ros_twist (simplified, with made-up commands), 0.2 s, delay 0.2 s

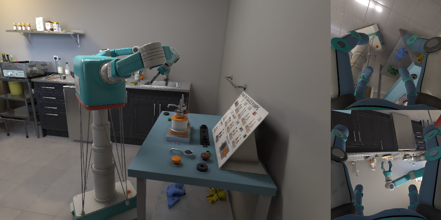R 333 -214 342, 5 78 -62, -52 55 65, 126, tips 0 -73 123, 72 0 123, 0 72 123, -72 0 123. L 436 385 282, 0 0 -100, 88 48 0, 70, tips 0 42 123, 41 0 123, 0 -41 123, -42 0 123. Base. Camera -279 -1303 500, 50 81 -29, 86 -52 4

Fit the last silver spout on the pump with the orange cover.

right_twist: {linear: {x: -0.019, y: -0.198, z: -0.070}, angular: {x: -0.96, y: 0.35, z: -0.40}}
right_gripper: {position: 0.126}
right_thumb: {thumb_x: 0.000, thumb_y: 0.000, thumb_z: 0.000}
right_index: {index_x: 0.000, index_y: 0.000, index_z: 0.000}
right_middle: {middle_x: 0.000, middle_y: 0.000, middle_z: 0.000}
right_ring: {ring_x: 0.000, ring_y: 0.000, ring_z: 0.000}
left_twist: {linear: {x: 0.000, y: 0.000, z: 0.000}, angular: {x: 0.00, y: 0.00, z: 0.00}}
left_gripper: {position: 0.070}
left_thumb: {thumb_x: 0.000, thumb_y: 0.000, thumb_z: 0.000}
left_index: {index_x: 0.000, index_y: 0.000, index_z: 0.000}
left_middle: {middle_x: 0.000, middle_y: 0.000, middle_z: 0.000}
left_ring: {ring_x: 0.000, ring_y: 0.000, ring_z: 0.000}
cmd_vel: {linear: {x: 0.000, y: 0.000}, angular: {z: 0.00}}
